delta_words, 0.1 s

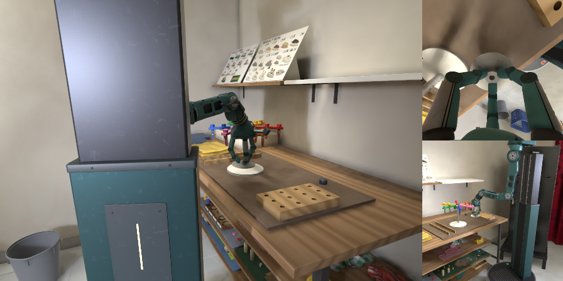R 116 283 908, 1 100 2, -83 2 -56, 21, tips 0 -20 151, 16 9 151, -15 9 150. Base. Camera 401, -1 21 98, 100 3 0

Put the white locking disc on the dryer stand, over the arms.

R left 4 up 55 near 9 cw 2 tipleft 1 close 15t500515492i483489489m516490490 B500500500
